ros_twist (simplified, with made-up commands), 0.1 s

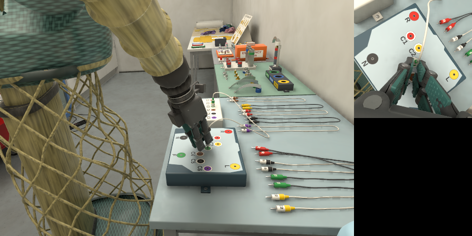R 418 -341 80, 32 15 -93, 43 -90 0, 11. Base. Camera 290 -896 424, 10 90 -43, 99 -15 -7

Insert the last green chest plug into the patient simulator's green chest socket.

twist: {linear: {x: 0.001, y: -0.005, z: -0.027}, angular: {x: 0.00, y: 0.00, z: 0.00}}
gripper: {position: 0.000}
cmd_vel: {linear: {x: 0.000, y: 0.000}, angular: {z: 0.00}}
